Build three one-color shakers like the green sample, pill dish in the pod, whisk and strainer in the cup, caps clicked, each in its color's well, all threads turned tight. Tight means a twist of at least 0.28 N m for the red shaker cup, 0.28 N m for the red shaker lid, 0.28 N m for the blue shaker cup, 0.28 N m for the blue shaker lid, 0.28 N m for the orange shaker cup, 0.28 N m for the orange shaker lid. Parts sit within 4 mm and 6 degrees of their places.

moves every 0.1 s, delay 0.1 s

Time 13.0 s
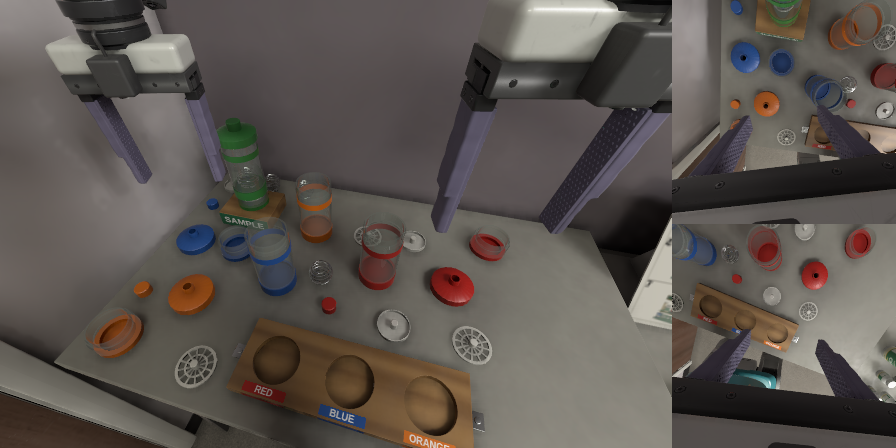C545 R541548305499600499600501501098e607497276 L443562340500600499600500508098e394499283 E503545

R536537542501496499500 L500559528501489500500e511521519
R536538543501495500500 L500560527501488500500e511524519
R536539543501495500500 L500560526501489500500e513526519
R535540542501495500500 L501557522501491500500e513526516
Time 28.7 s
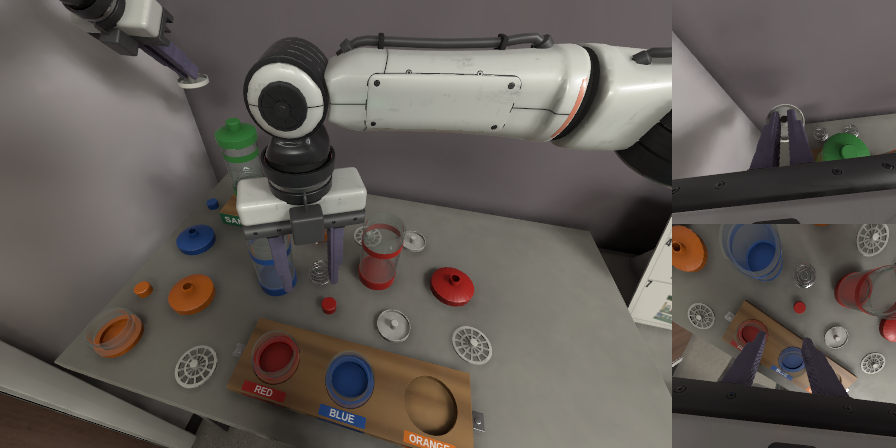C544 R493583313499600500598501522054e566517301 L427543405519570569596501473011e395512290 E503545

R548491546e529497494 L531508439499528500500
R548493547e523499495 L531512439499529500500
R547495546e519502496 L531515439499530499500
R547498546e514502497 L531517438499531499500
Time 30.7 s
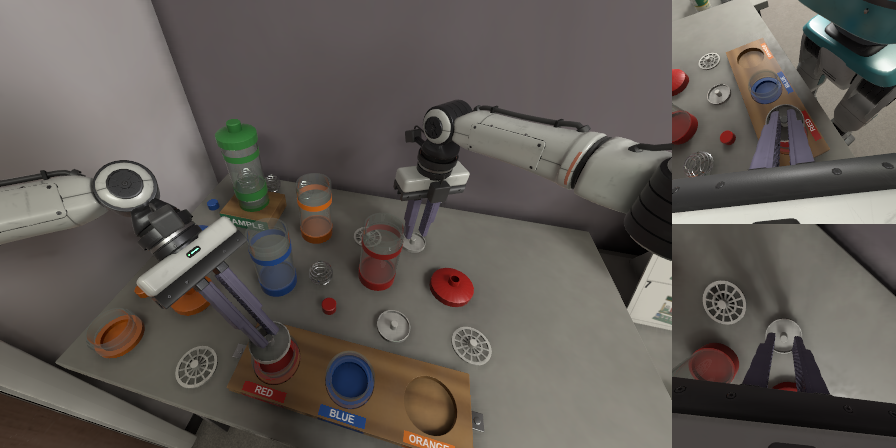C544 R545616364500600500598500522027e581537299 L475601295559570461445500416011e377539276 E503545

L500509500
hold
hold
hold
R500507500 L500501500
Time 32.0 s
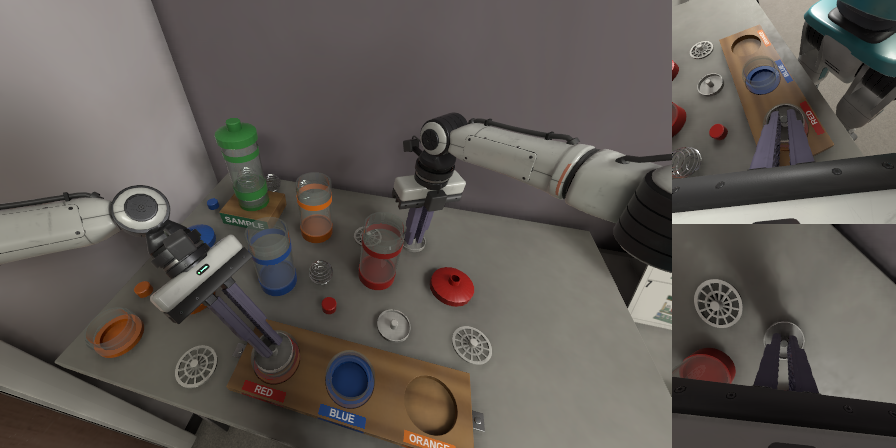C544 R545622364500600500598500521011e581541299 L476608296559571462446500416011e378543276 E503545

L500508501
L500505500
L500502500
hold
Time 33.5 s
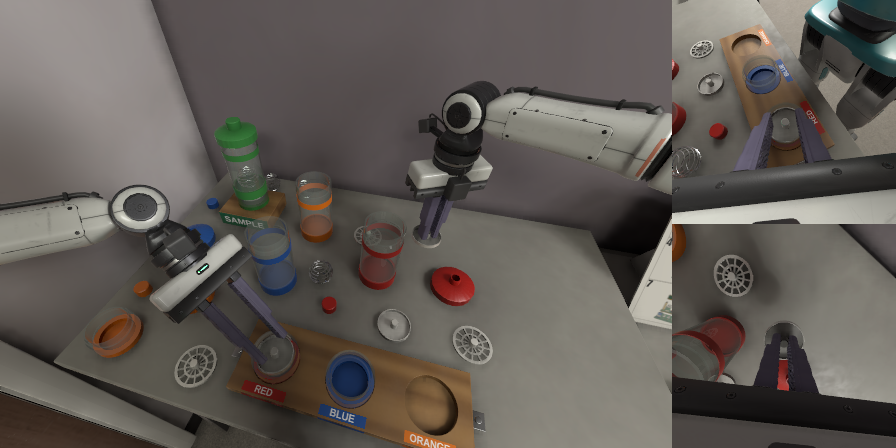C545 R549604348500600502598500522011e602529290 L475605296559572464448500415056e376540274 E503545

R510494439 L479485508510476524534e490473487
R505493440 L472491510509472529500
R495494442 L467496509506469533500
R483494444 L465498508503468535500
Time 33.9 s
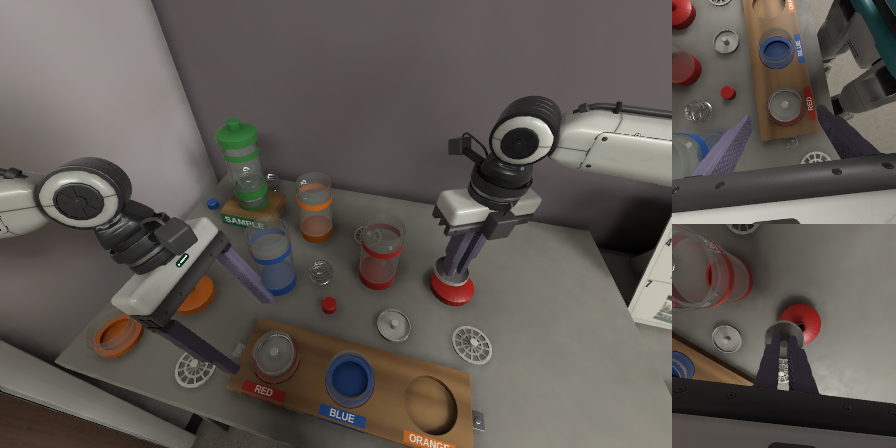C544 R553601326500600501598500521011e614527281 L467600299540591490477500403098e374532271 E503545

R470493450 L464497506498467535500
R458494457 L464497503494467535500e541478541
R449495465 L463497500489468535500
R445495472 L463496499486468533500
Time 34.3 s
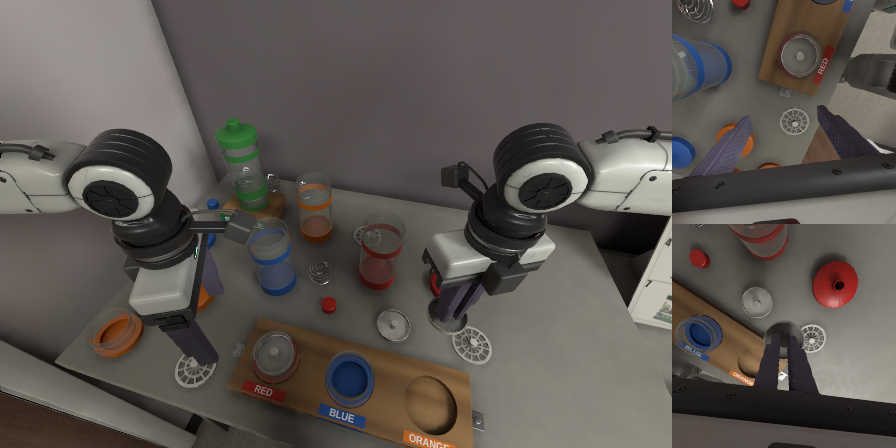C544 R541598304500600501598500521011e613526282 L451599301491600497527499404098e385522285 E503545

R442498476 L466496497485472528500e530496522
R442502478 L468496497486478521500e520491512
R450510481 L462498502491487512500e499494498
R461519484 L453500506e478500484
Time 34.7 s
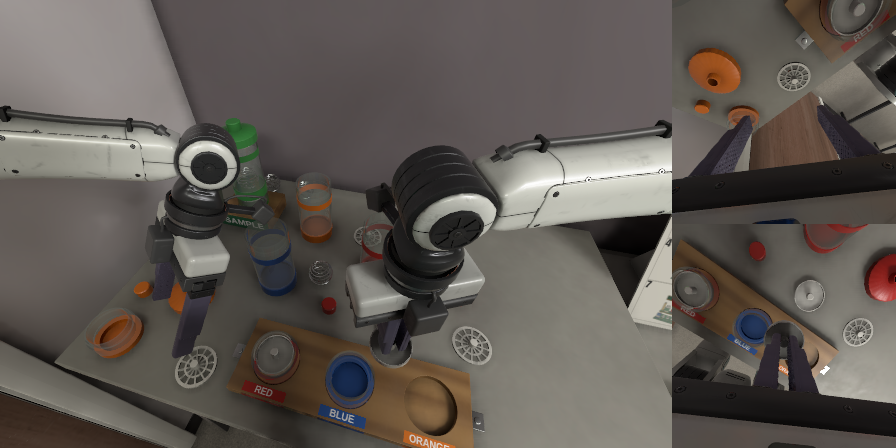C545 R514598291501600500598499522011e586524298 L434597301458583463566500425098e397518293 E503545

R476521491 L445503508e467503475
R491518497 L442506509e468505473
R499511500 L448513508e476507478
L457520507
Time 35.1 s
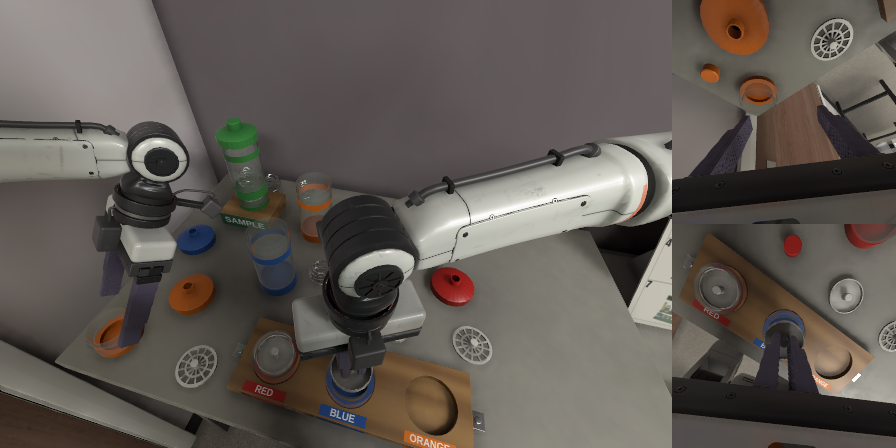C544 R506605288500600500598500521011e579528300 L414598304458582461568499426098e386520285 E503545

L473521505
L489518502
L499511501
hold
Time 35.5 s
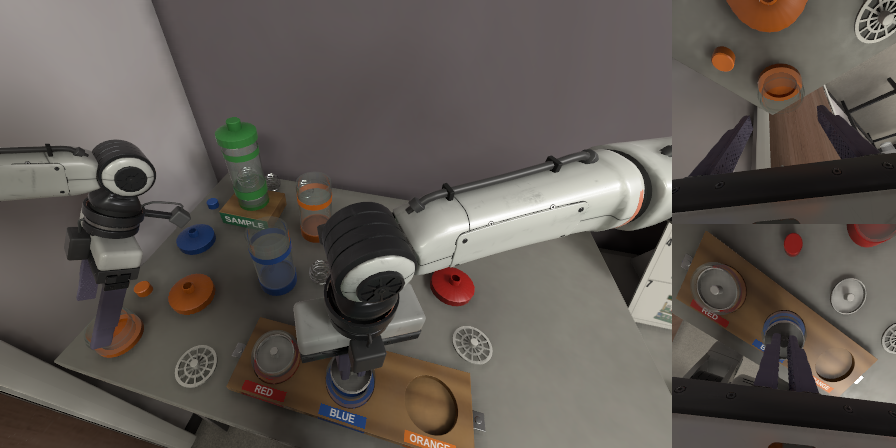C544 R506606288500600500598500521011e580529300 L401606305458582461568499426098e381523280 E503545

hold
R500501500 L501505500
R500502500 L501512500
R500504500 L500519500
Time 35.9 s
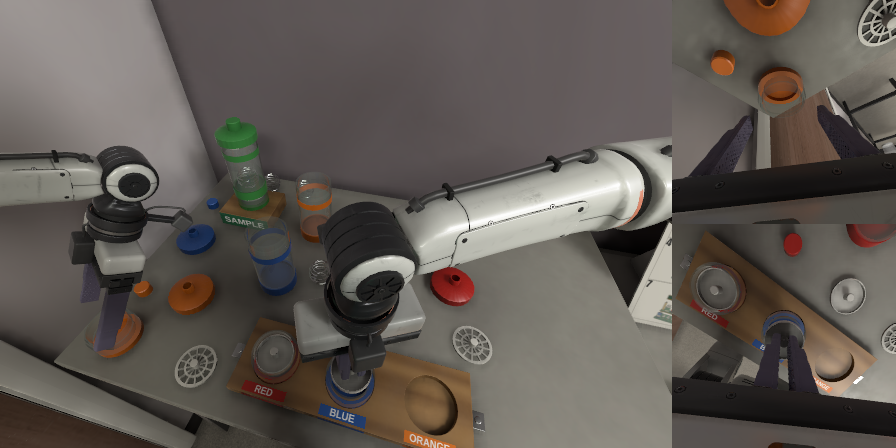C544 R506606288500600500598500521011e579529300 L401608305458582462567500426098e382524281 E503545

R499505500 L500523501
R499506499 L500519500
R500508499 L500512500500500500465
R500509500 L500506500
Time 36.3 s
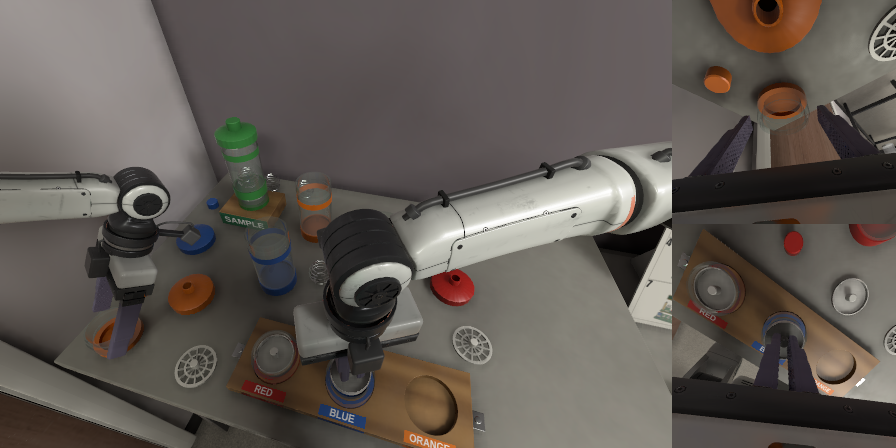C545 R506609288500600500598500521011e579530300 L401617305458582461567500426098e383528283 E503545

R500509500
R500509500e498502501
R500508500
hold
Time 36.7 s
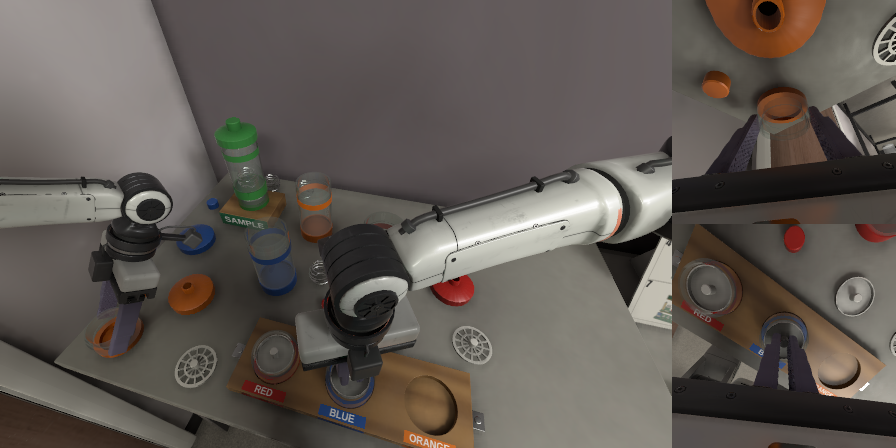C545 R506613288500600500598500521011e579532300 L401618305458582461567500426074e383529283 E503545

hold
R500501500
hold
R500501500500500500513 L501498500
R500500500 L502490500500498500500
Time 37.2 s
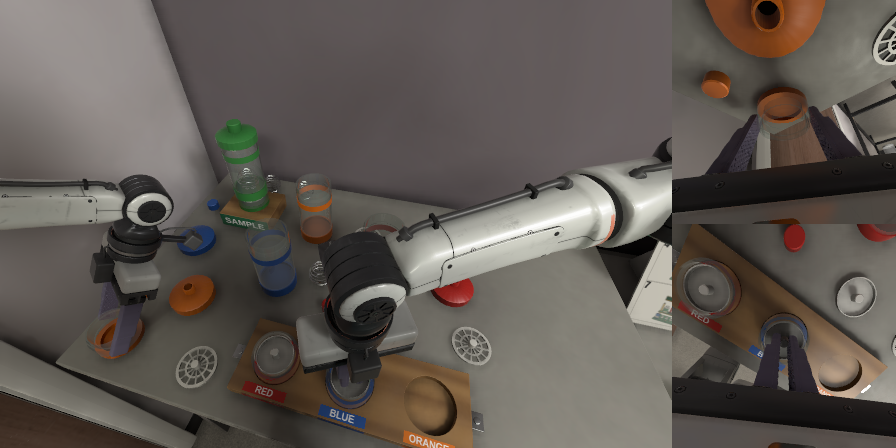C544 R506614288500600500598500522011e579533300 L401619305458582461567500426074e383529283 E503545

L505480499500497500500
R500499500 L520469495500493500500
R500498500 L538463491500489500500
R500497500 L553467488499486500500e518485515
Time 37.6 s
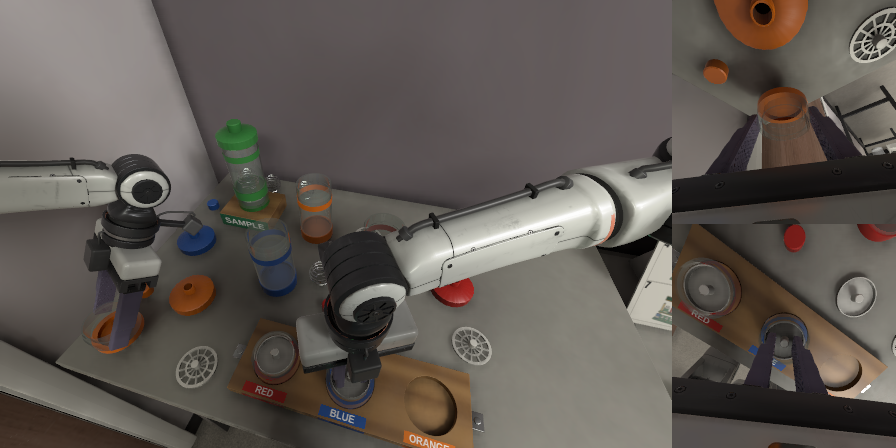C544 R506614288500600500598500521024e579533300 L408609304461582459573500432074e383526283 E503545

R500495500 L561475486499484500500
R501488500 L564481485499483500500
R504480501 L566485484499482500500
R519471504 L568489484499481500500e528495519
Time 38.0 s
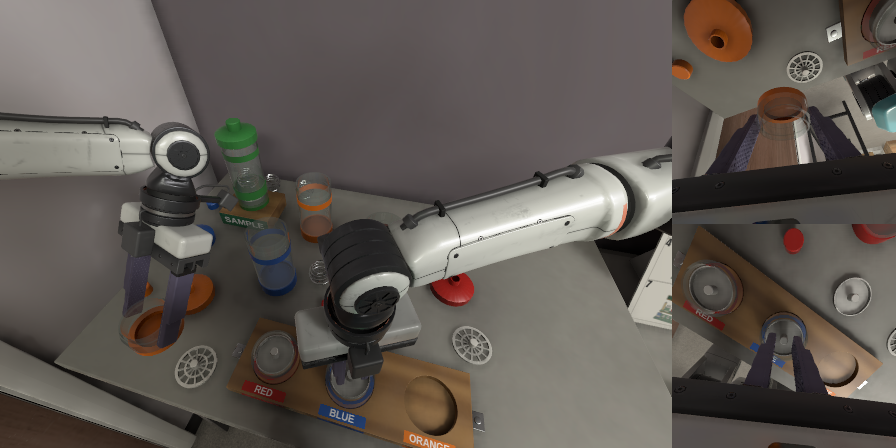C545 R506610288500600500598500522024e579531300 L434597298471582451587501450074e392521290 E503545

R537465508 L569492485500480499500e530495518
R550466510 L570493485500480499500e529498516
R555471511 L570494485500479499500e530500515
R558475512 L570496485499479499500e529500513
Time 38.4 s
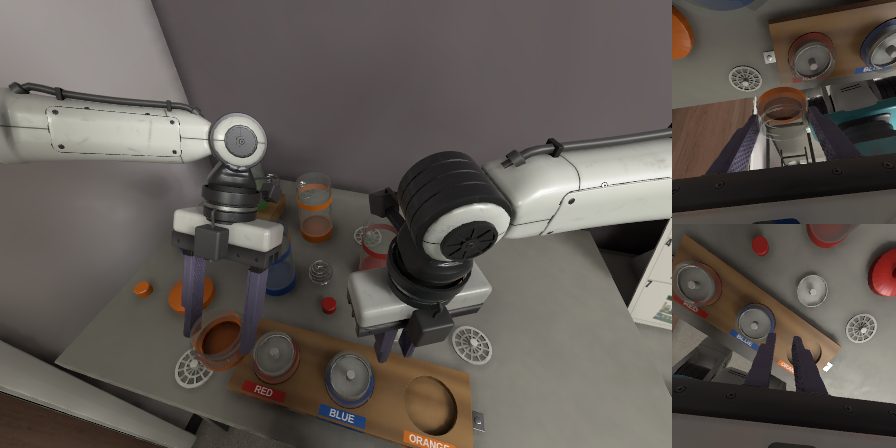C544 R523595292499600500598501521024e595523294 L463594292486582445597501477074e405519298 E503545

R560477512 L570497486500479499500e531500512
R561478512 L570499486500479499500e533502511
R561480512 L570500487500480499500e533500509
R562482513 L570503487500481499500e536502508
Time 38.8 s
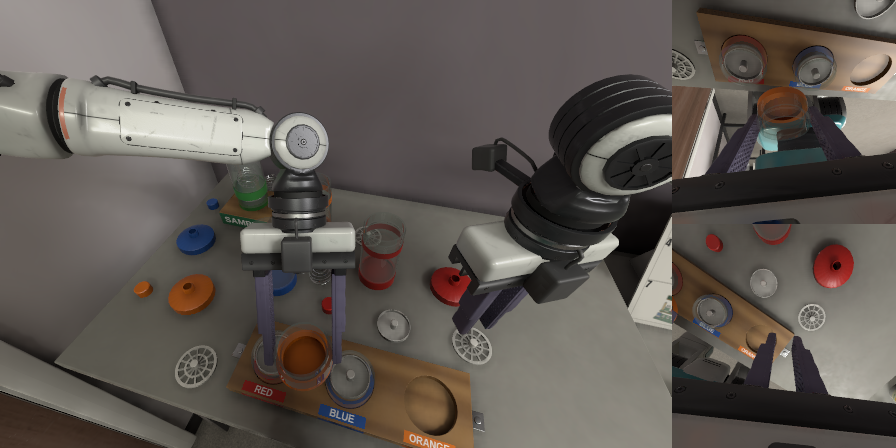C544 R549585297499600500598501521024e618521275 L493592286503582443600501507074e419519304 E503545

R562484513 L570506488500481499500e539504507
R558490512 L569511487500482498500e540506505
R551497511 L565518488500484498500e540510503
R535506507 L553528491501486499500e535514501
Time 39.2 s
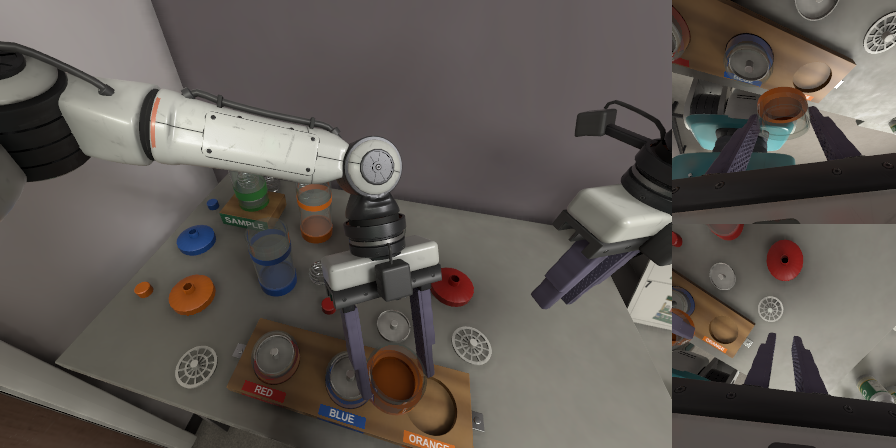C544 R574580302499600500598501522024e631523256 L523596280518582445594501533074e436520307 E503545

R519511504 L540535495501488499500e527517500
R507508502 L522532498500492499500
L507523500
L501512501501499499500
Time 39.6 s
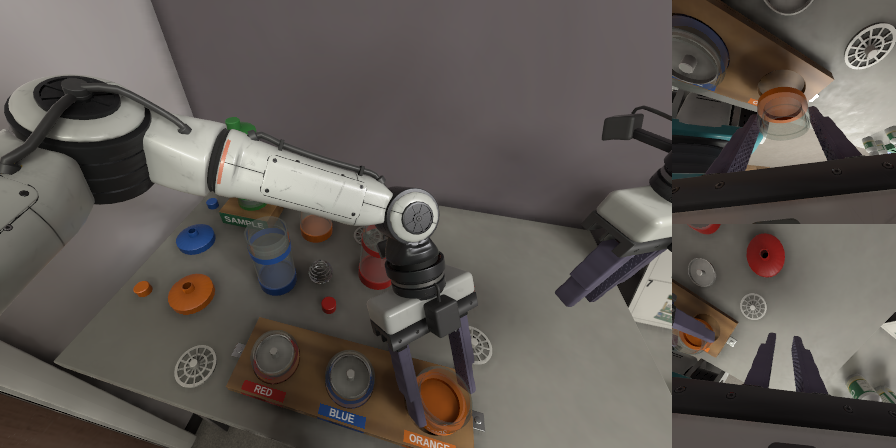C545 R581582304499600500598501522024e633526250 L537608278526582448589501546074e449526307 E503545

R500500500500500499500 L500504501
hold
hold
L500500502
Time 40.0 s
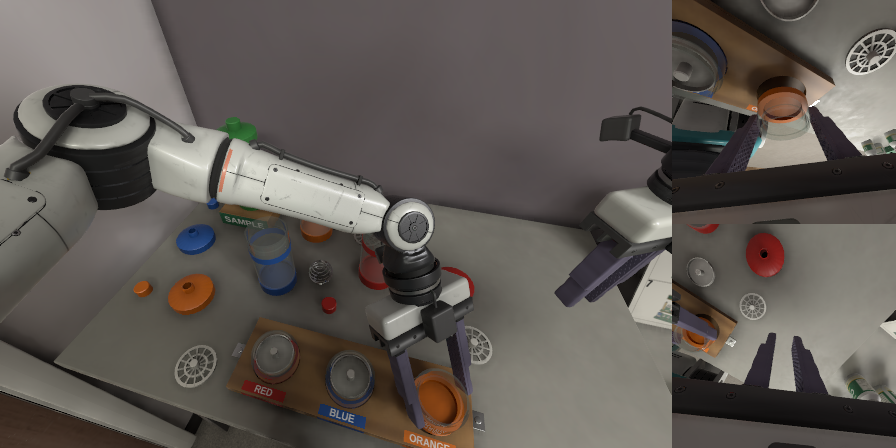C544 R581582304500600500598500522024e633526251 L537610278527582449589500546074e449528307 E503545

L499500504
L499501503
L500503501
L500505500
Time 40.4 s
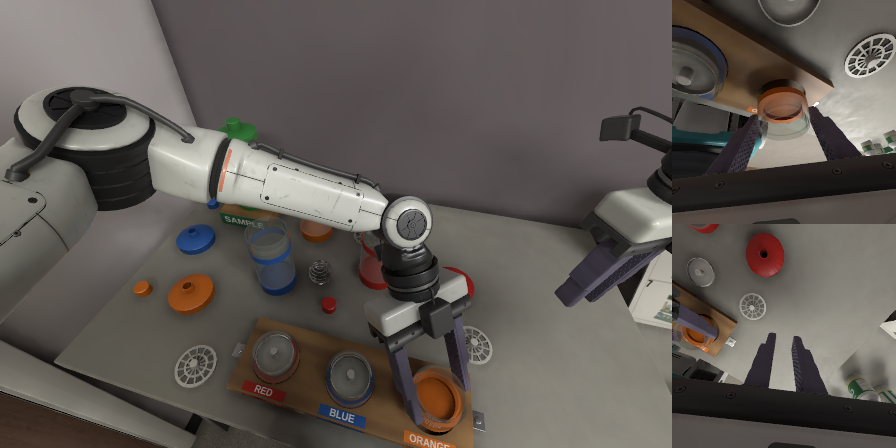C545 R581582304500600500598500522024e633526251 L536610279526582449589500546074e449528307 E503545

L500506500
L500508500
L500509500
L500509500
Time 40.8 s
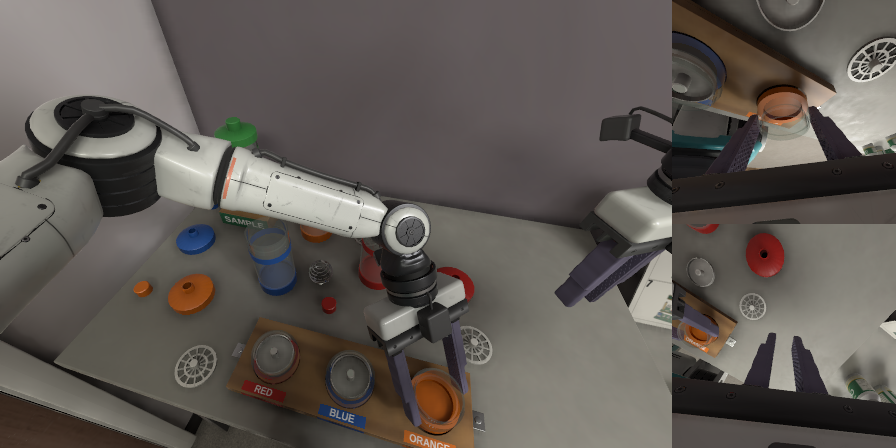C544 R581582304500600500598500522024e633526251 L537614279526582449589500546074e449530307 E503545

L500509500
hold
hold
L500501500
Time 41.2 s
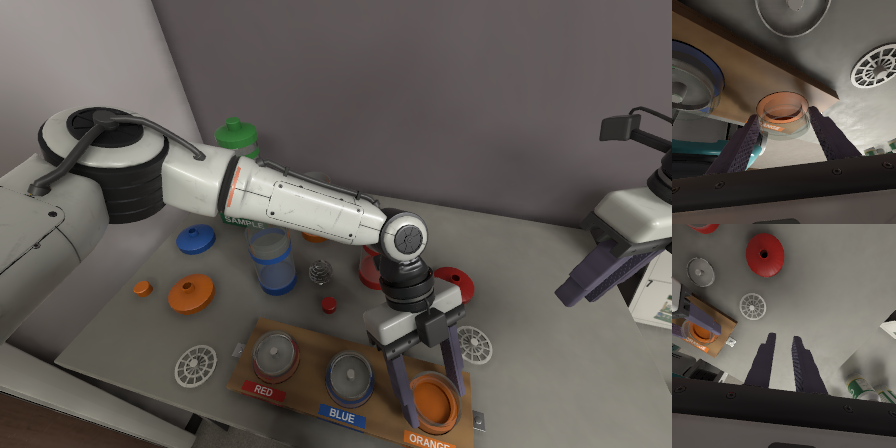C544 R581582304500600500598500522024e633526251 L537616279526582449589500546074e449532307 E503545

hold
L500501500500500500520
L500500500
hold
L500499500
hold
L500497500
L500495500
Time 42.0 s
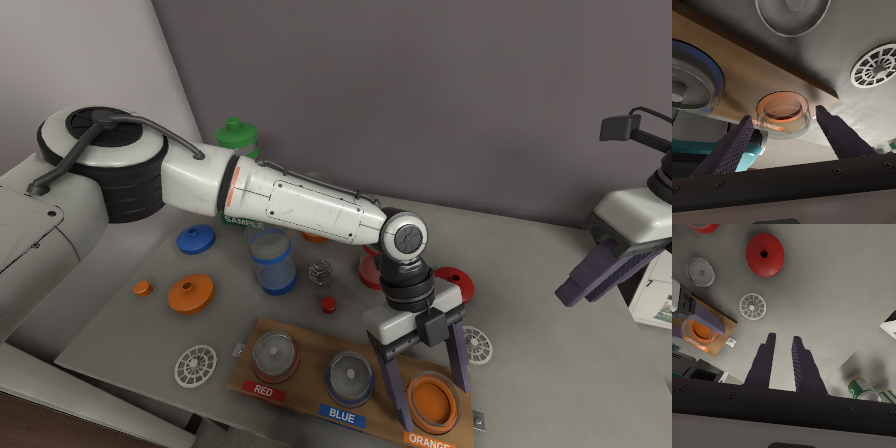C544 R581582304500600500598500522024e633526251 L537616279526582449589500546094e449532307 E503545

L500489500
L500481501500500500506e498486500
L499468505502500501500e498476499
L497459512504500502500e497467497
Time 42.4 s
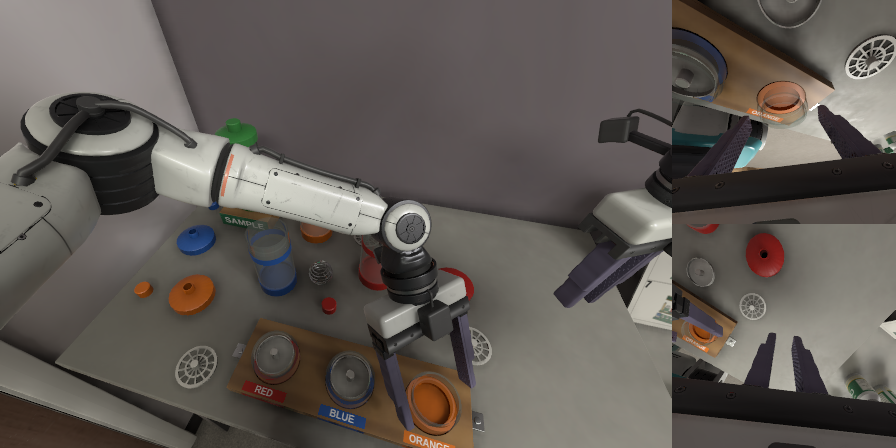C545 R581583304500600500598500522024e633526251 L536610279526582449589500546100e449530307 E503545

L493459527507500504500
L490462543511500506500
L488468553513500507500
L487473557515500508500
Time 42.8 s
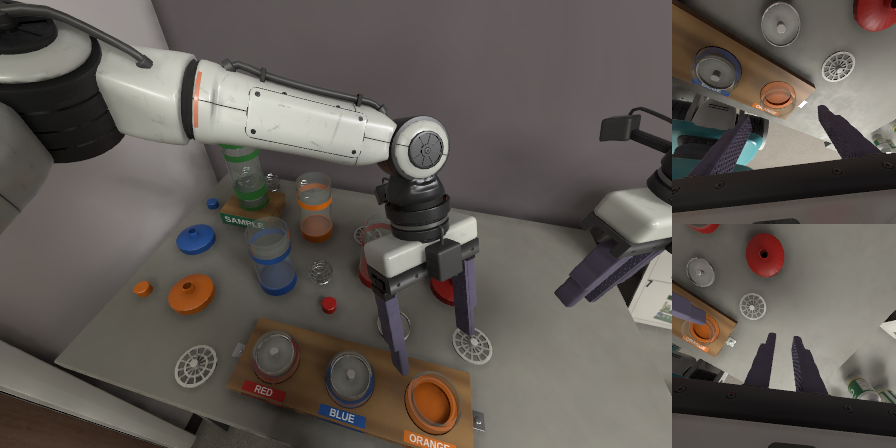C544 R581582304500600500598500522024e633526251 L533592294521590461589500546100e447515306 E503545

L486475559516500508500e512475491
L486477559516500508500e514477490
L486480561515500508500e516485492
L486483560515500508500
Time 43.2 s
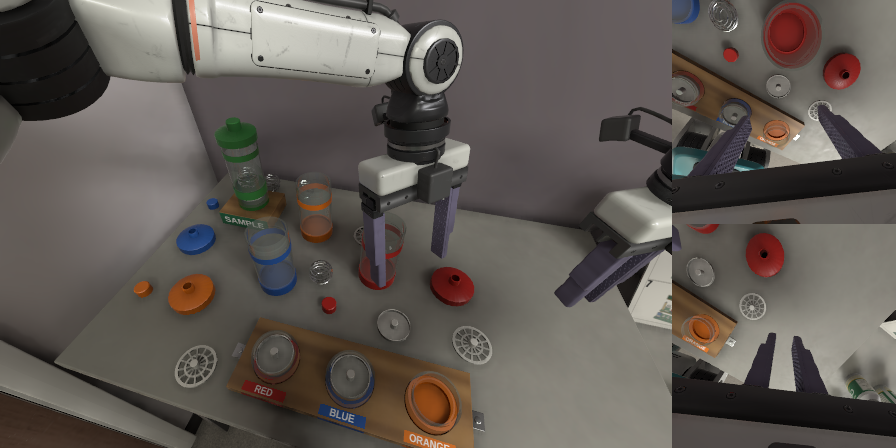C544 R581582304500600500598500522024e633526251 L527581319509598483589500546100e451504302 E503545

L487493554513500507500
L490504543509500505500
L494512525505500503500
L498515510503500501500
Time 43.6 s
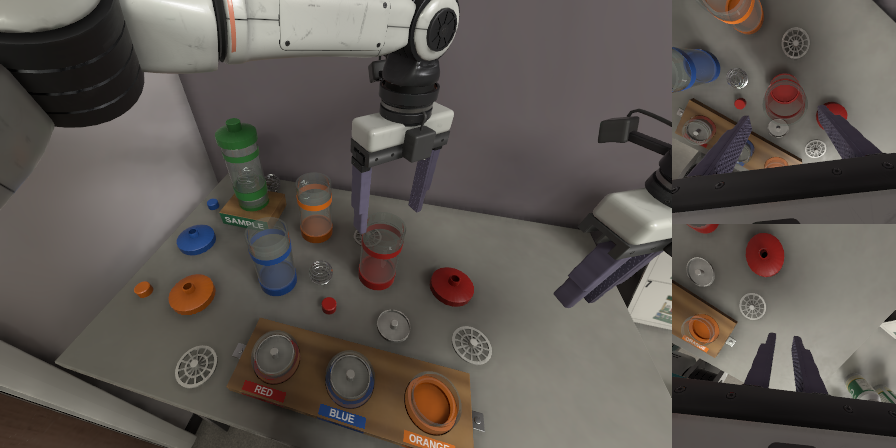C544 R581582304500600500598500522024e633526251 L521580340500600498589501546100e458505301 E503545

L500510502
hold
hold
hold
L501507500
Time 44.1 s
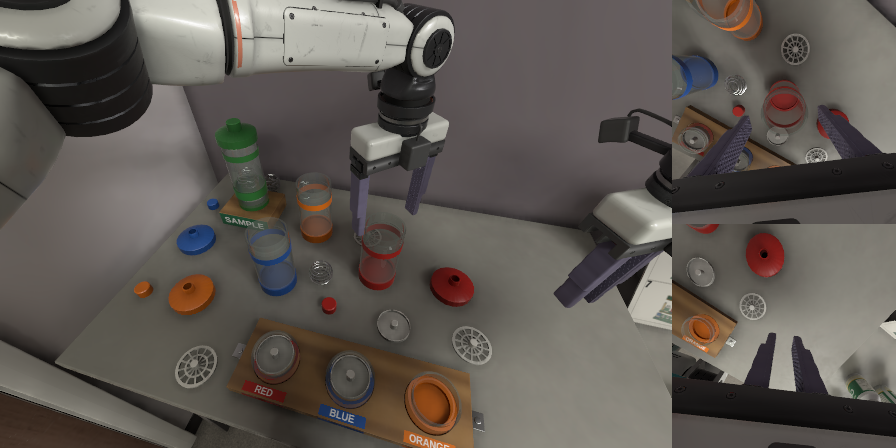C544 R581582304500600500598500522024e633526251 L521583341500600500589500546100e458507301 E503545

L501516500
L501526499e502508502
L500531500
L500526500
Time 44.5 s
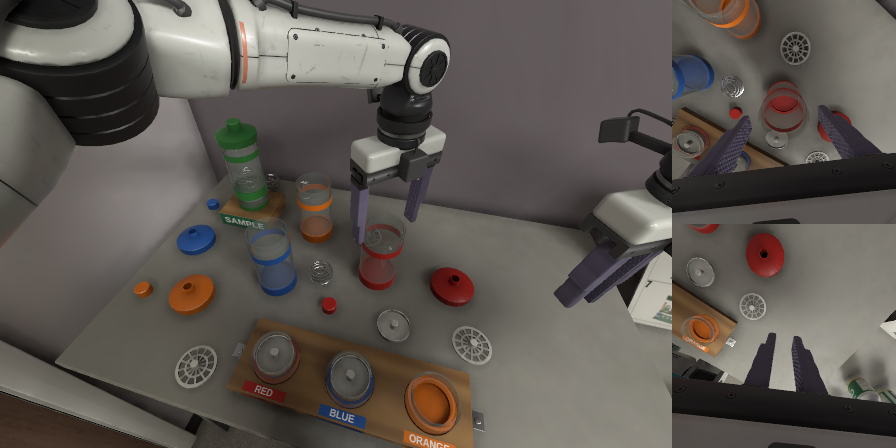C544 R581582304500600500598500522024e633526251 L521589341500600500588500547100e459509302 E503545

L500516500500501500463
L500507500
L500503500
hold
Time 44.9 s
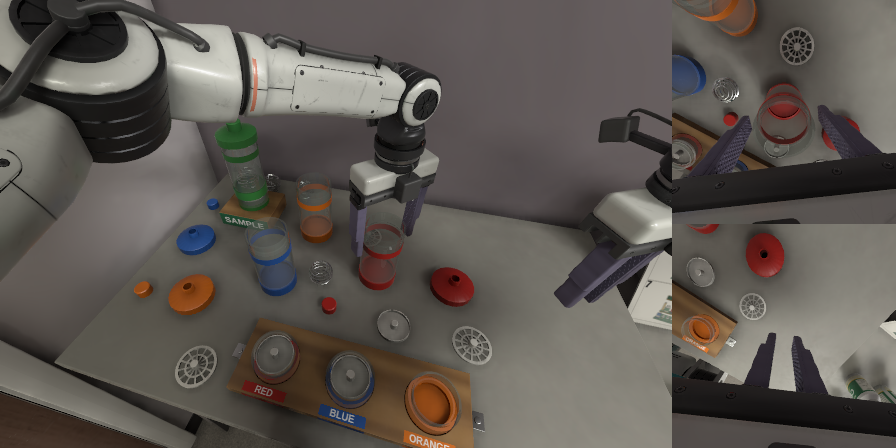C545 R581582304500600500598500522024e633526251 L521597341500600500589500546100e459513303 E503545

hold
hold
hold
hold
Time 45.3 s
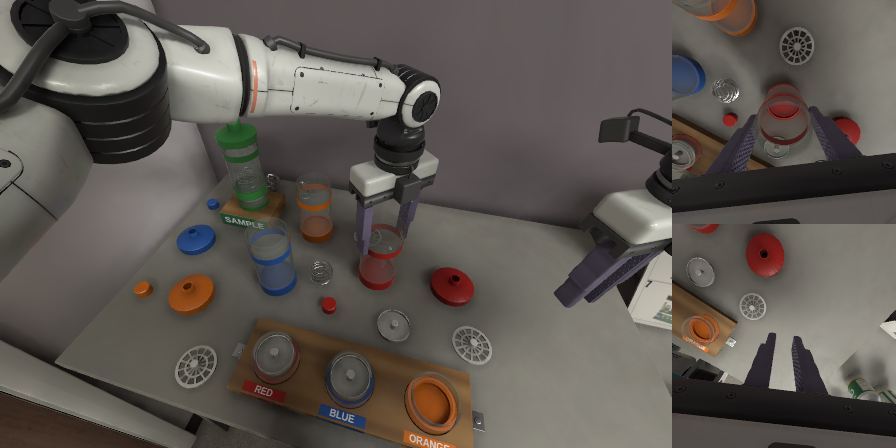C544 R581582304500600500598500522024e633526251 L521598341500600500589500546075e459513303 E503545

hold
L499492499
L496483496
L486474486
L475470475e465466494
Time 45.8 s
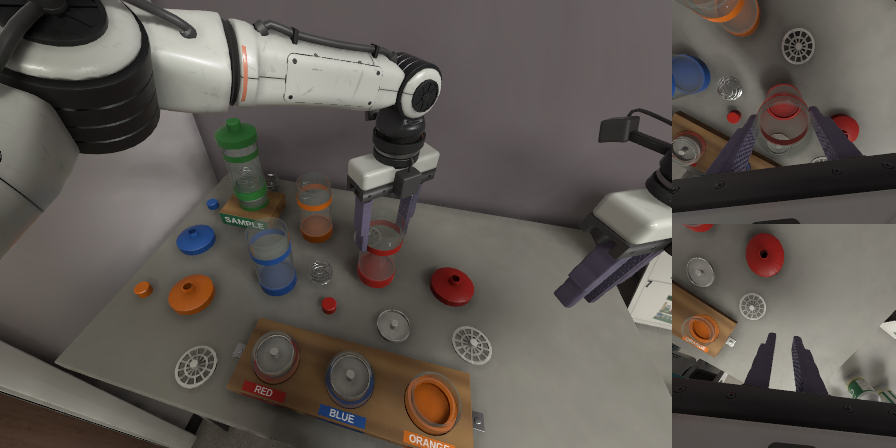C545 R581582304500600500598500522024e633526251 L519591338500600500589500546075e454508302 E503545

L465471468e457464491
L460476463499499500500e453468488
L458480460499496500500
L457482460499490501500
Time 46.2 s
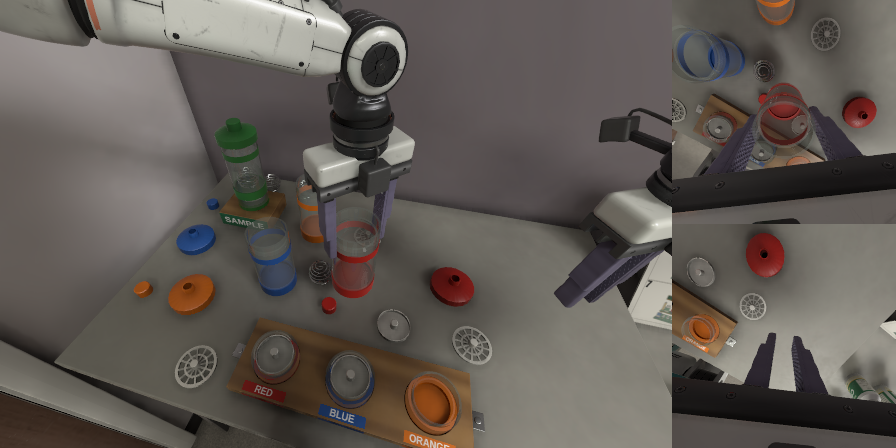C545 R581582304500600500598500522024e633526251 L505581325501600501588499547075e439496299 E503545

L458484461499475501500
L459487462498461501500e464473471
L461491463498454501500e468474468
L463495465499454501500e471478468
